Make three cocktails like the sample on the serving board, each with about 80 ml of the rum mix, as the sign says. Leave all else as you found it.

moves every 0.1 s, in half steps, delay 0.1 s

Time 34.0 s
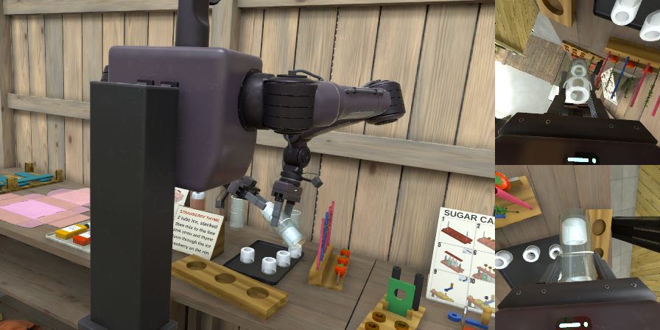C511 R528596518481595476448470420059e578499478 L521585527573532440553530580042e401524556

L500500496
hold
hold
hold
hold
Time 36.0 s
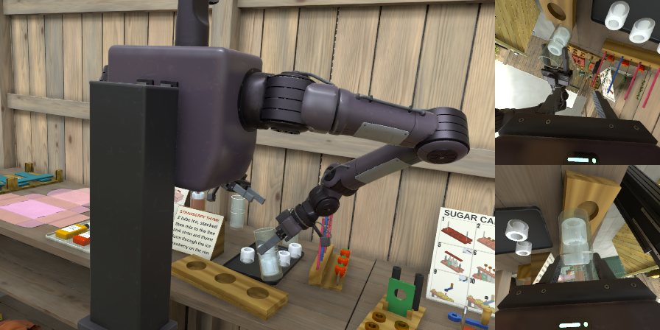C511 R516605496431571515468489406059e593512432 L513581534573532440553530580062e394520555

R483512464520496524500
R486510469519498522500
R487506475514498517500
R490504481509498513500
R493502488
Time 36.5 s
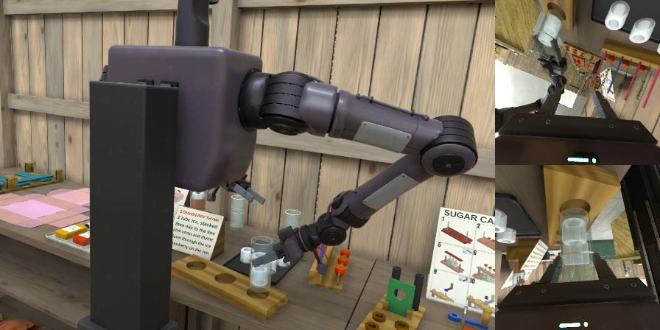C511 R512609488418552523473499404059e592516423 L513581534573532440553530580062e394520555

R497500495501500502500
hold
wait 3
R497498499
R496498500 L496498500
hold
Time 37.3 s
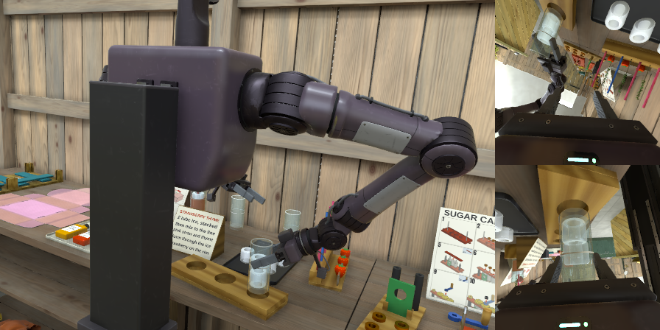C511 R512609487417550523473499404059e591516423 L513581534573532440553530580062e394520555

hold
hold
R499504498503500501500
R501510497504498503500
R501516497
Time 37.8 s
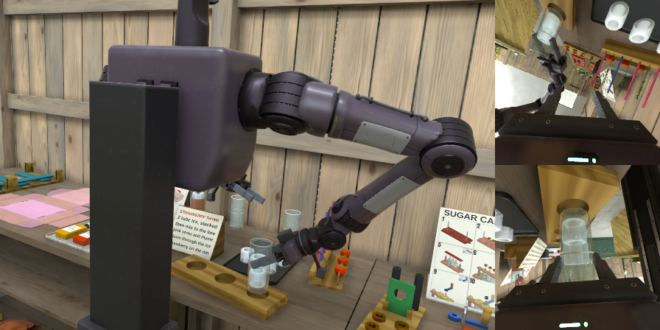C511 R511609487417550523473500404059e591517423 L512581534573532440553530580062e394520554

R500518500
R497518499
R499516498
R499514498
R499512498
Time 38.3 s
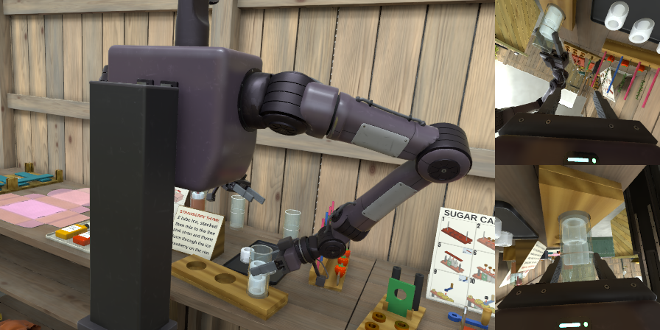C511 R512614487416549523474501403059e591520426 L512581534573532440553530580062e394520554

R499506498
hold
hold
R497500499500500500519
hold
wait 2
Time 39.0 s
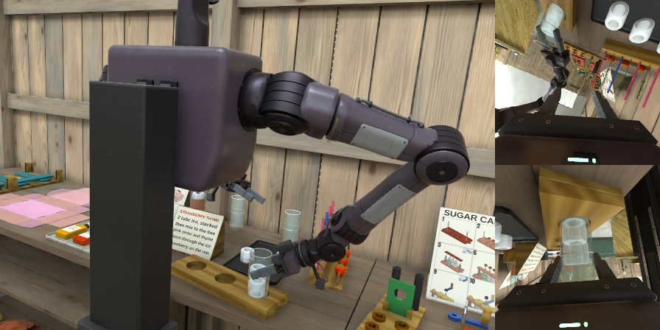C511 R512616487416549523474500403059e591521427 L512581534573532440553530580062e394520554

hold
hold
R499498498
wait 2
R509492495 L498500505501494502518
R523484492 L497504515502488504500
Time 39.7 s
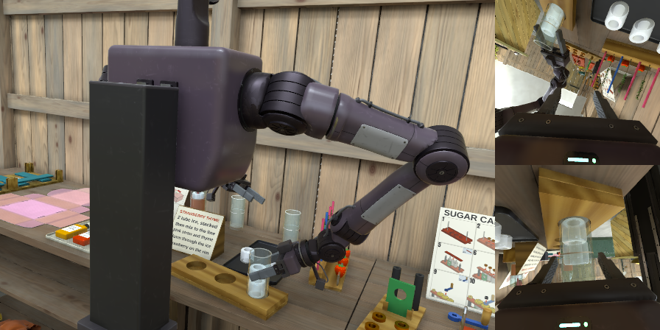C511 R512616487416549523474500403078e591521427 L512581534573532440552530580062e394520554

R544474485 L494506531502480504500
R558460482499500498484 L492508543503472505500e475496491
R550440491497498490500e501454461 L493510549503466505500
R531426503492496481500 L493510554503464505500
R513426527490494473500 L492508557504464507500
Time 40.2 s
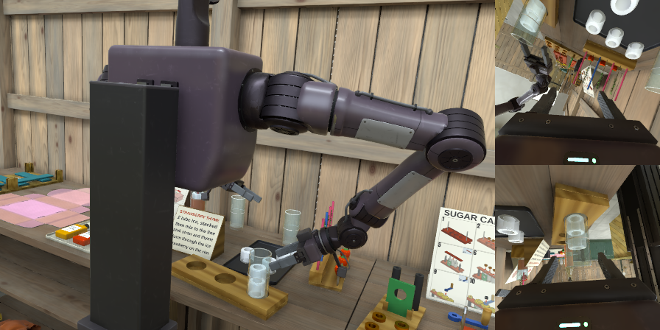C511 R524605485418554522474500403078e591512417 L511584545584537460529530591080e388519552

R496434552488494470500 L491506555504464507500
R485458574489496472500 L491506555504464507500
R480486588491496475500 L490506553504464507500
R474510591493498474500e506500629 L490502553504464507500
R472524590493500470500e492494636 L490500553504464507500
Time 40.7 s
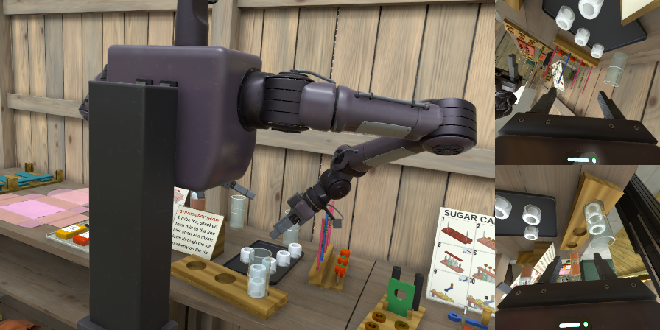C511 R522594503434574512478497403062e593507428 L509586561590544492495528596080e382520548

R471534586494500467500 L488502550504464507500
R471540581494500467500 L488502550505464504500
R470546580495502469500 L487504552506464506500
R470548580495504471500 L490506553504464507500
R473552576497504474500 L490508553504464507500
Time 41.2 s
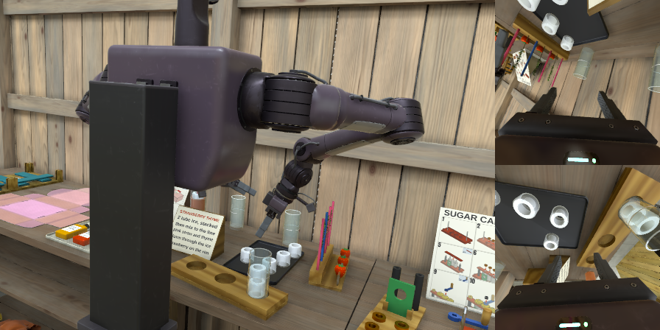C511 R515605527460591507476497403062e585508465 L506587576584549525460523589080e380521547

R474554573498502476500 L491510555506464506500e520506512
R474552566498502480500 L490512553506464506500
R478546560500502484500 L489512556506464506500
R484534543501502488500e441514546 L488512554507464508500
R492522523e461506528 L487512552507464508500
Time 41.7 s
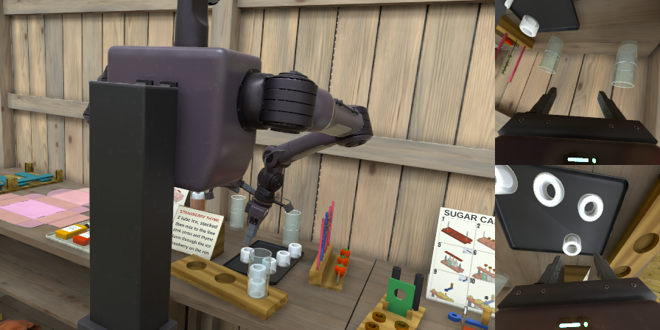C511 R508619546478597505474499404062e565515489 L503591593567552553431516571080e384523549

R498508508501500497500e480504513 L488512550504464507500
L490512549504464507500
L487512548507464508500
L485512549507464508500
L485512549506464506500
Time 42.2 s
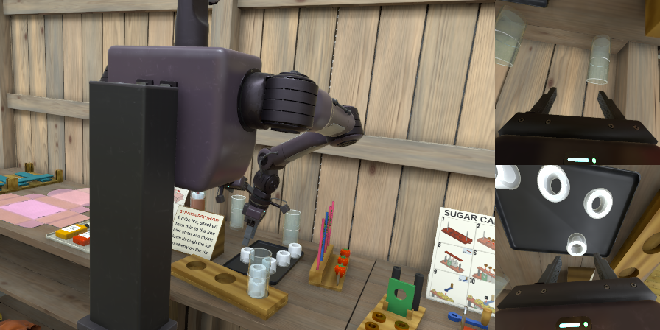C511 R507621549480598506473500404062e560515493 L499595607541553575410508544080e394529552

L486512546506464506500
L486510542506466506500
L488508536506470506500
L491506525505478504500
L495502512502486504500
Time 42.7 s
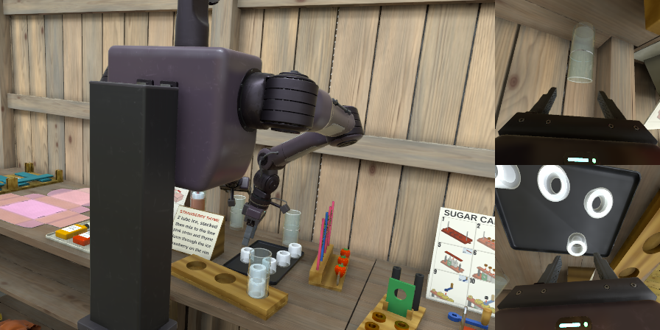C511 R507621549480598506473500404062e560515493 L496598620512550586401501514080e407535552

L497500504501492502500
hold
hold
R501500497
hold
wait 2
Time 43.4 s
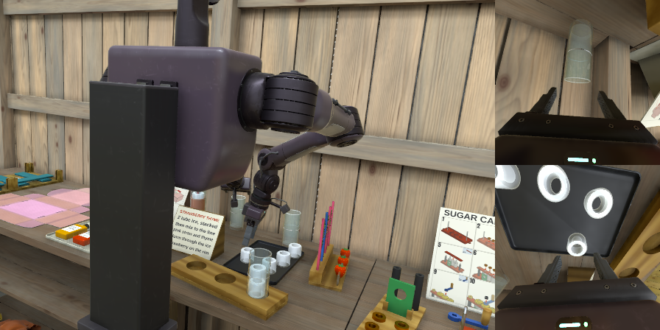C511 R507621549480598506473500404062e560516493 L495599621508550586400500509080e410537552

hold
hold
R502498495 L501496497
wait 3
R503508496 L503508501
R503520496 L504518507
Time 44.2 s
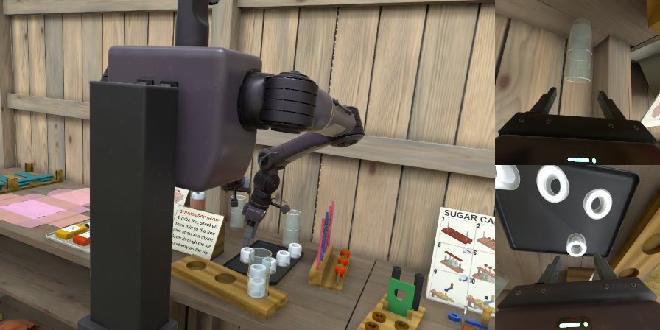C511 R507621548480598506473500404062e561515493 L495598621508550586400500509080e410537552

R503532496 L505534513500502500500e527506499
R503538496500500500471 L505546518e533508498
R501534497 L502548517
R499522498 L501544515
R501510497 L500542513
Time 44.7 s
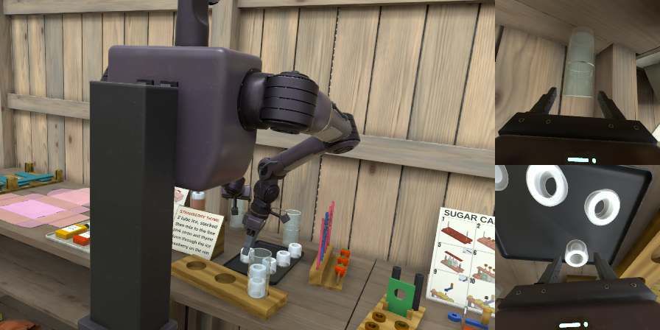C511 R508630548480598505473500404062e558520493 L497609626508550586400500510080e416539551

L502540512500500500467
L502534508
L501522506
L499510503
hold
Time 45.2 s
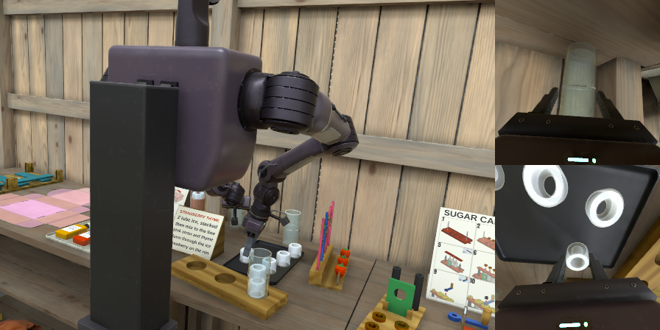C511 R508631548480598505473500404042e558521493 L497619630508550586400500510067e423543549

hold
hold
hold
R501486497 L499482498
R500470496502500499500 L500466496500502500500
R503452494509500500500 L502446492504506503500e479474516
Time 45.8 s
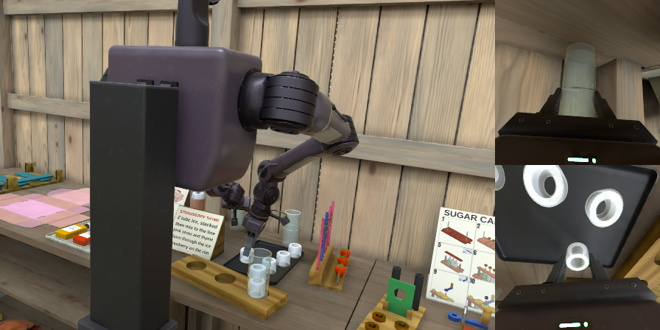C511 R508630548480598505473500404042e558521493 L497619630508550586400500510058e422543549

R505440488516498500500 L506436485507512508500
R509436484525498500500 L510436476509520513500
R513438482531498499500e558466455 L514446467512528518500
R511438483534496500500e556468449 L513452466515530519500
R508438482536496499500e552476445 L513454466514530517500
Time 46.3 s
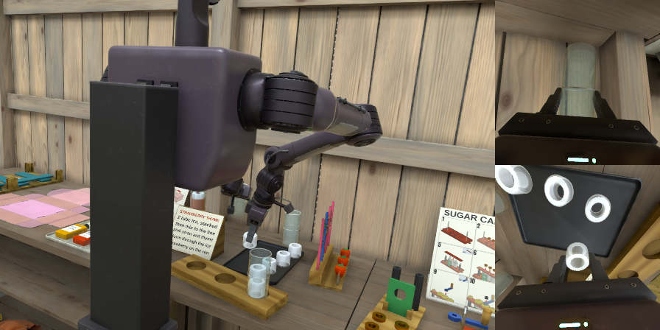C511 R510615546480595523474518405042e571512485 L499604625517546587404489525058e414534554

R507442483536496499500e543484445 L512458464514530517500
R504444486535496497500e537484450 L510460460514530517500
R499448494535498497500e527490458 L509464459514530517500
R495450498537498496500 L511466458514530517500
R492452502537496496500 L508470457516530516500
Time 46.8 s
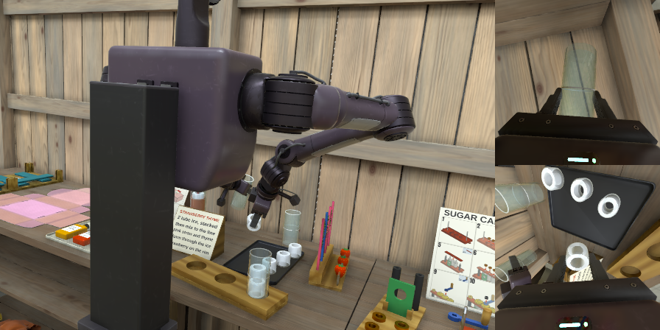C511 R511599543481583553478549416042e583507470 L502593615535539585418469548058e408521558

R491454505536496494500 L509474454516530516500
R489454513536498494500 L509478454516530516500e487488500
R488456520536498494500 L507482455516530516500e474506494
R487460530533498494500e496518505 L506488456518532516500e473512492
R484464534530498493500e491528509 L506490456518532516500e473512492
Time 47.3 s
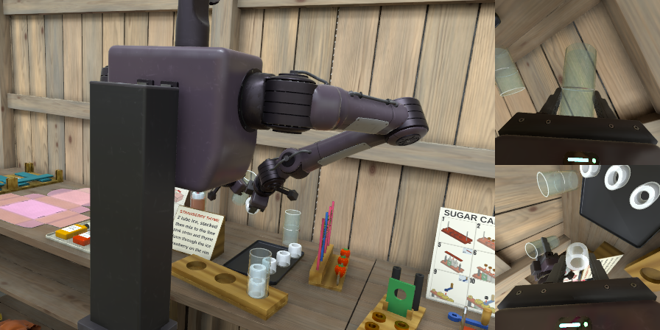C511 R509587546483561577484576437042e586508464 L505587603553534577442449563058e403515558

R489472526522498495500e491522512 L506496456518530516500e471518488
R495482516514500497500 L508498457517530514500e473520487
R498490508508500498500 L507502455517532514500e479512491
L506504456518532513500e482510492
L507506455518532513500e488504495
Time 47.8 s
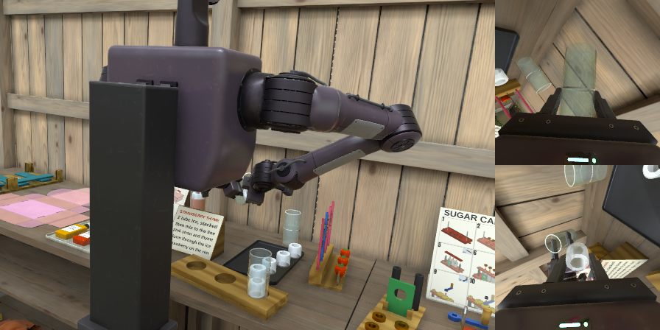C511 R506581552485547587488586451042e584512467 L507586592570532564470432567058e395519555

L508510457518532513500e490508494
L510512456518532513500e490508494
L510514456517530511500e499506498
L511516458516530509500
L513516461515528508500e507506501
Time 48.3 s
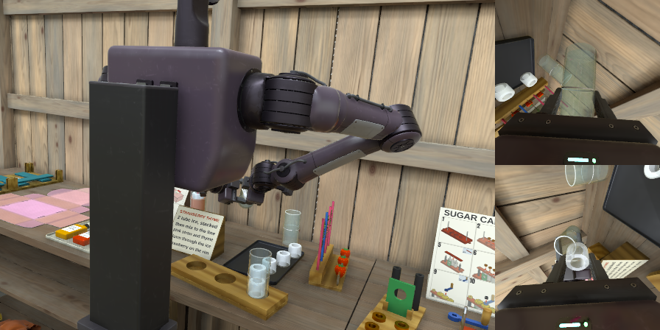C511 R506581552485547587488586451042e584513467 L509590580583531546498419558058e392520554

L510514472513520507500e504512498
L506510481509514504500e501510497
L502502487
L500498496
hold
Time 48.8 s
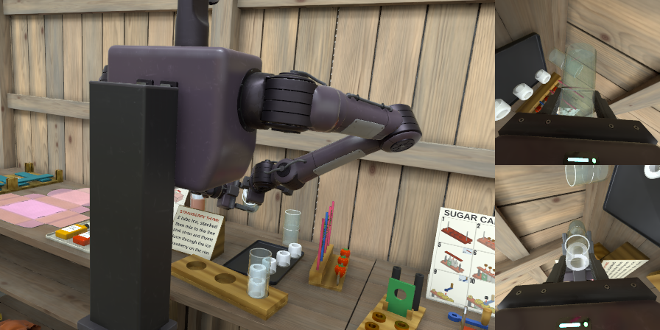C511 R506580552485547587488586451042e584512467 L512593573589532534512414549058e392522553

hold
hold
R501506506
R502512517
R503516526
R502518529
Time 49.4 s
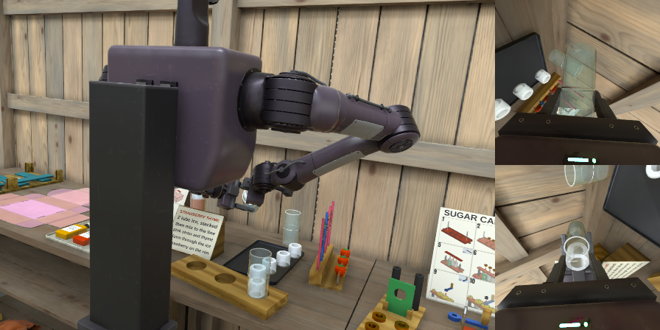C511 R507582554485547587488586451042e584513468 L512593573588532534512414549058e392522553

R503516526
R502512520500500500520
R500506509
hold
hold
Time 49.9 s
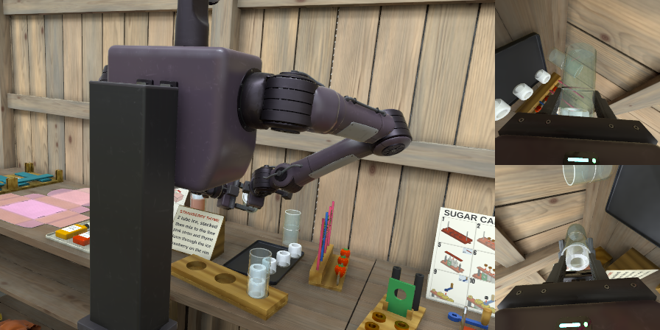C511 R507586561485548587488586451042e581516471 L512593574588532534512414549058e392522553

hold
hold
hold
hold
R503492485
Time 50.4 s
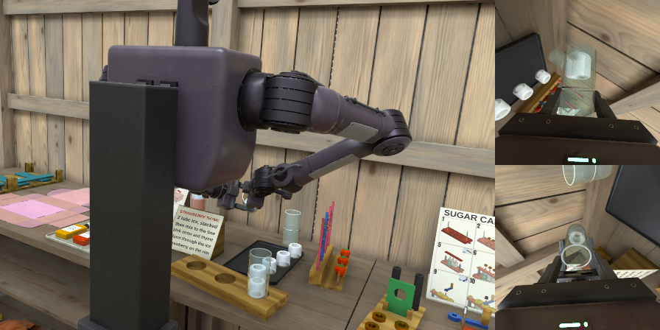C511 R507586561485547587488586451062e581516471 L512593573588532534512414549058e392522553

R506484469
R513480448496500500500
R516484432491500500500
R520514444481502499500e521502455
R523546463470504498500
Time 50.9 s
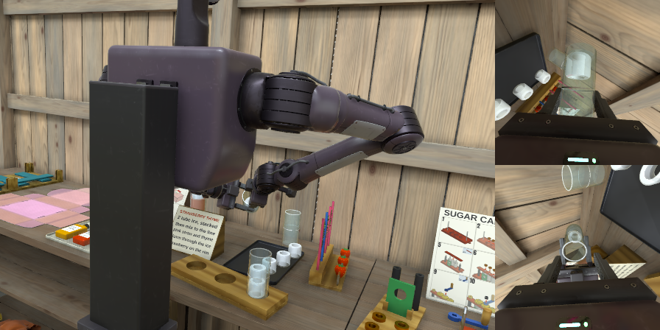C511 R509583551485551585488584448062e586513463 L512593573588532534512414549058e392522553

R525558471462506498500
R524556473461506496500
R521552472461504496500
R520548473461502496500
R520544473463502495500e481492540
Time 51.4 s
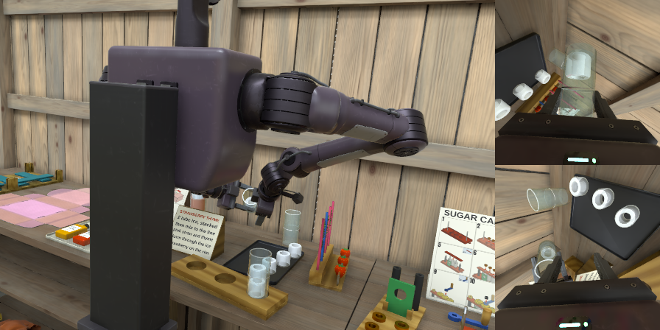C511 R516597543490576564487563424062e586514462 L512593574588532534512414549058e392522553

R520542473462504493500
R518542474460504494500
R517542477461502496500
R518544479463500495500
R515544478463500495500
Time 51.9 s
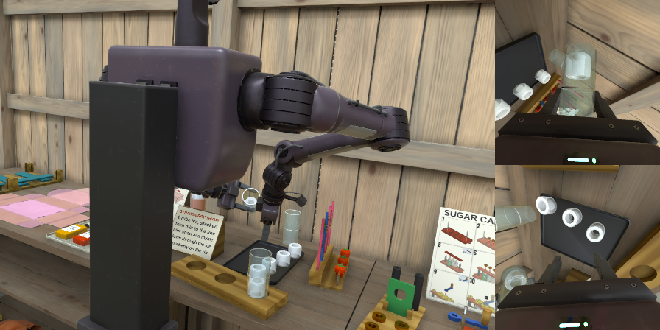C511 R521609537495594533487533406062e581514472 L512593573588532534512414549058e392522553

R514544479465500494500
R513542482468500495500
R510530485475500495500
R506518490485500497500
R502508492
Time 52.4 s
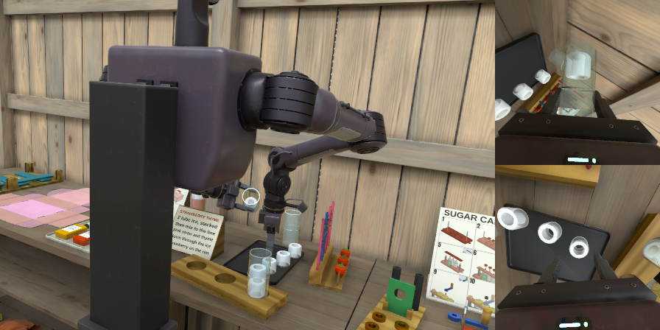C511 R525621532499600503488503401062e571517483 L511593574588532534512414549058e392522553

hold
hold
hold
hold
hold
hold
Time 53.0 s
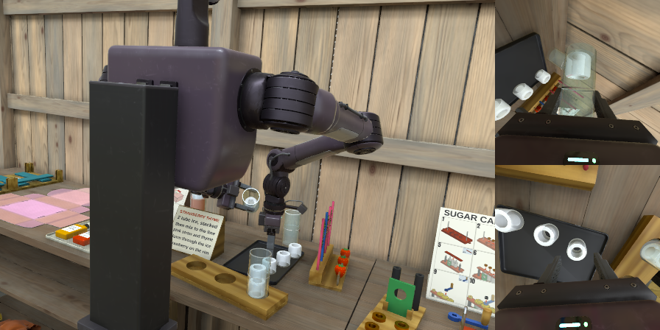C511 R525622532500600500488500401062e570518484 L511593573588532534512414549058e392522553

R502508499
R504520498
R504532498500502500500
R502538499500502500471
R501534497
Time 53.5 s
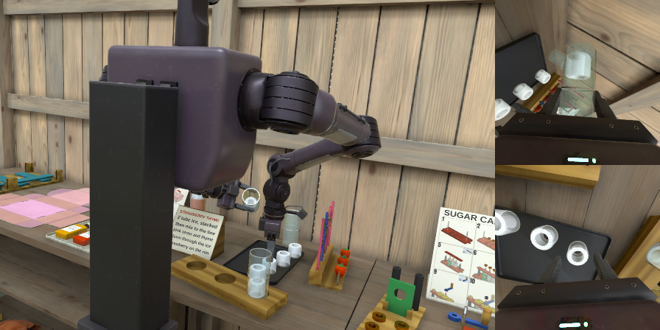C511 R526627532500600500487500401062e569520484 L511593573588532534512414549058e392522553

R501524497
R501510497
hold
hold
hold
R501486497e500490504
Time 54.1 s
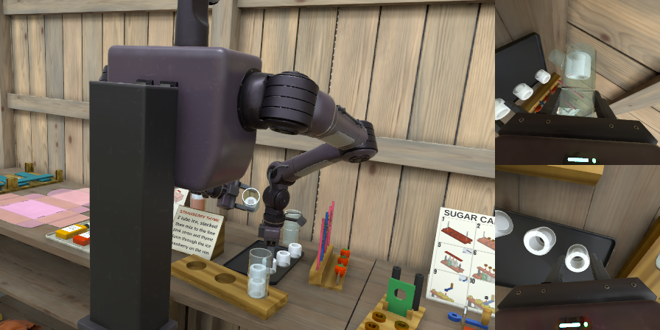C511 R526632532500600500487500401045e568524484 L511593573588532534512414549058e392522553

R499470498502500499500e503480505
R496450500506500499500
R490436503514500501500
R484432509525500500500 L500498496
R479432511531498499500
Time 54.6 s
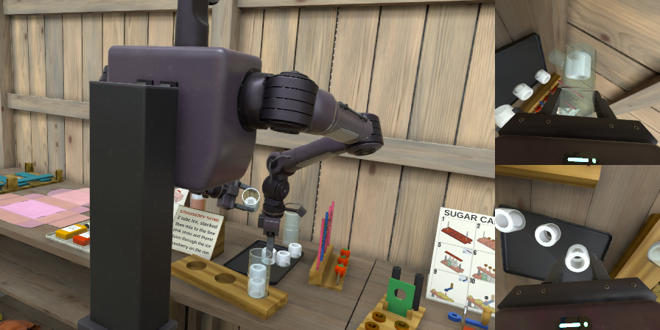C511 R525622533500600506487506401045e572518483 L511593574588532534512414549058e392522553

R479436511534498500500
R480440513537500501500
R481444515536500499500e516484480
R481446515536502499500e512484484
R479450516536500499500
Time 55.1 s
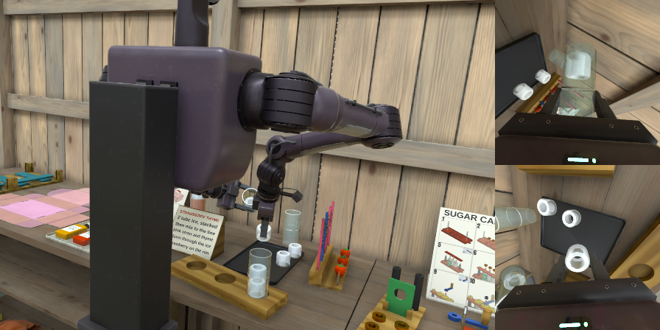C511 R519605537501593538488537408045e579512476 L511593573588532534512414549058e392522553

R479452516536500499500
R480454518536500499500
R478456519535502497500
R474456523535502497500
R471456527536500499500e489476517
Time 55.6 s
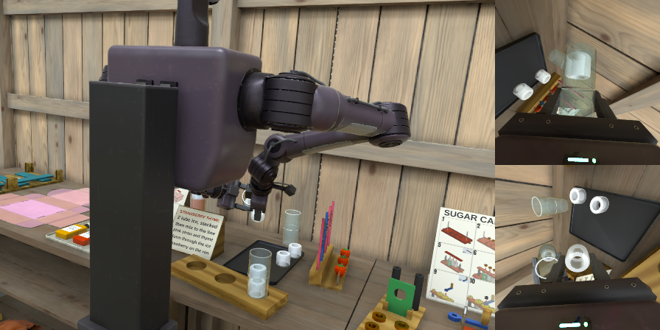C511 R513592543503575566487566426045e581511472 L512593573588532534512414549058e392522553

R474456532535500497500e480460534
R478462535530502497500
R486472528522502499500
R493482520513500500500
R498490508507500501500
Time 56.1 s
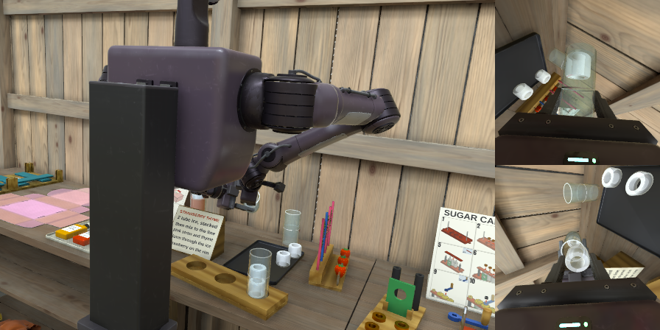C511 R507582551505553585488585448045e575503481 L511593573588532534512414549058e392522553

hold
hold
hold
hold
R501504506
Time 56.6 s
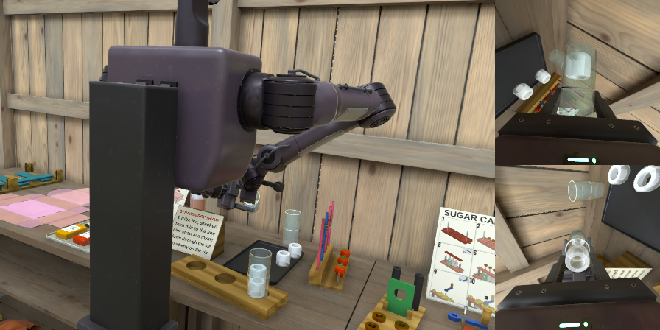C511 R507581553505550586488586451045e574501483 L511593573588532534512414549058e392522553

R502510517
R503516526
R502518529
R503516526
R502512520500498500516
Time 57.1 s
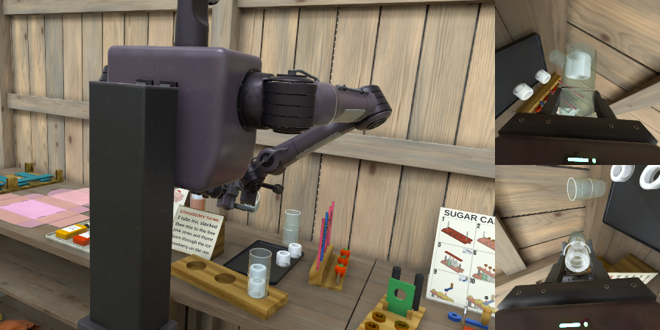C511 R507584559505550586488586450045e572503485 L511593573588532534512414549058e392522553

hold
R502500499
hold
hold
hold
